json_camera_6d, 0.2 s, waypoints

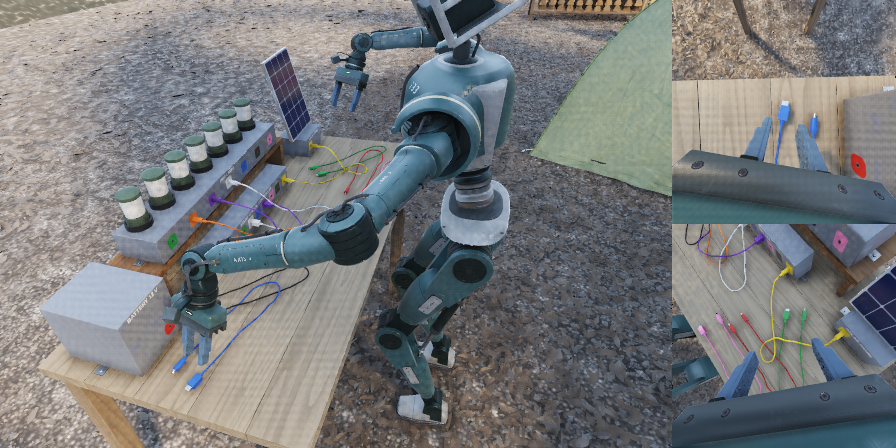R 25 -407 1498, -28 92 27, -73 -39 56, 75. L -288 266 893, -16 94 31, -84 -30 46, 34. Base. Camera 813, -5 -79 -61
{"right": {"position": [0.025, -0.407, 1.498], "rotation": [-0.621, 0.036, -0.783, -0.731, -0.386, 0.562], "gripper": 0.075}, "left": {"position": [-0.288, 0.266, 0.893], "rotation": [-0.522, 0.189, -0.832, -0.838, -0.297, 0.458], "gripper": 0.034}, "base": [0.000, 0.000, 0.000]}

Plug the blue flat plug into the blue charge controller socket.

{"right": {"position": [0.025, -0.407, 1.499], "rotation": [-0.624, 0.034, -0.781, -0.728, -0.388, 0.565], "gripper": 0.075}, "left": {"position": [-0.289, 0.281, 0.897], "rotation": [-0.482, 0.197, -0.854, -0.863, -0.276, 0.423], "gripper": 0.034}, "base": [0.000, 0.000, 0.000]}
